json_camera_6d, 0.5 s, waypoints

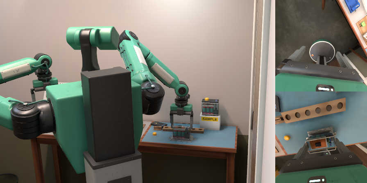R 236 186 1955, 5 96 27, 96 4 -29, 92. L -431 59 1757, 5 96 28, 91 -15 38, 110. Camera 806, -5 -96 -28
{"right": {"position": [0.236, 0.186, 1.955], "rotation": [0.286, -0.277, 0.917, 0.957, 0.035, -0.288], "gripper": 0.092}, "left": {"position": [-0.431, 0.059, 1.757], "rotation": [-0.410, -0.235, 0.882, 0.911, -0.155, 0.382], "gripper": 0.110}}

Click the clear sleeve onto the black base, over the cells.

{"right": {"position": [0.236, 0.210, 1.961], "rotation": [0.278, -0.274, 0.921, 0.959, 0.035, -0.280], "gripper": 0.082}, "left": {"position": [-0.432, 0.059, 1.756], "rotation": [-0.411, -0.234, 0.881, 0.910, -0.154, 0.384], "gripper": 0.110}}
